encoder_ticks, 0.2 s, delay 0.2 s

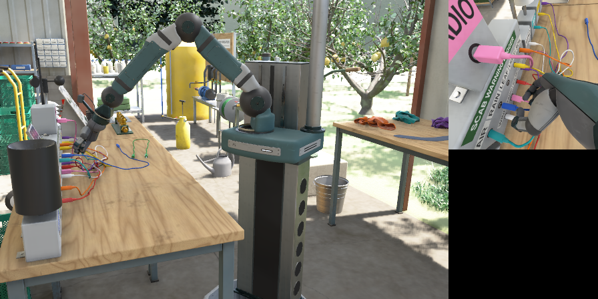R joints 52 37 100 12 96, 480 -483 112, 76 0 -65, -48 -67 -56, 11, tips 18 29 107, 17 65 108, 6 44 74. Torso joints 657. Base. Camera 1286 722 482, -79 -55 -25, -57 82 1
2638,2469,3186,2185,3145,11,18,29,107,17,65,108,6,44,74,657,0,0,2048

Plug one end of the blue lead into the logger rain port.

2632,2485,3170,2185,3148,11,18,29,107,17,65,108,6,44,75,657,0,0,2048
